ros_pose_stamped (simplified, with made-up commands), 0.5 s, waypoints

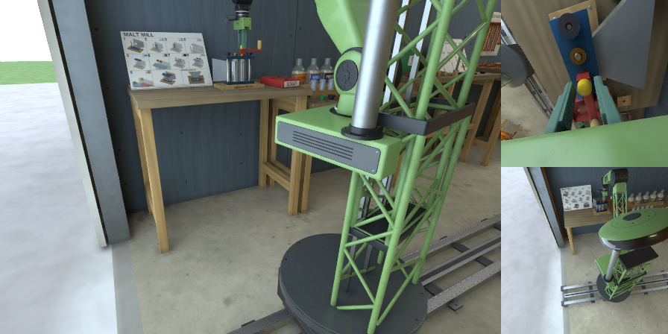R 873 -204 991, 1 0 -100, 97 -23 1, 32. Base. Camera -367 773 1018, 70 -59 -40, -64 -77 1
pose: {position: {x: 0.8732, y: -0.2045, z: 0.9906}, orientation: {x: 0.783, y: 0.621, z: 0.002, w: 0.002}}
gripper: {position: 0.0324}
base: {forward: 0.0000, left: 0.0000, turn_left: 0.000}

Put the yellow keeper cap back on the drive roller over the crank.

pose: {position: {x: 0.8659, y: -0.2030, z: 1.0237}, orientation: {x: 0.783, y: 0.622, z: 0.001, w: 0.002}}
gripper: {position: 0.0328}
base: {forward: 0.0001, left: 0.0002, turn_left: 0.000}
